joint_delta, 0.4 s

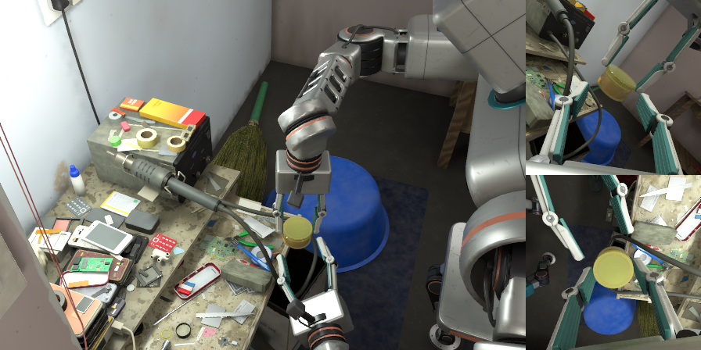R joints 124 -7 -81 85 -140 124 119, 559 121 192, 0 0 -100, 94 34 0, 59. L joints 30 68 -33 128 0 20 -121, 533 167 155, 49 -87 -5, -77 -47 43, 76. Torso joints 55. Camera 393 802 1036, 24 -66 -71, -94 -34 1

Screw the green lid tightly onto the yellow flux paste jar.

R500500500500500500500491 L545486478513383441411495
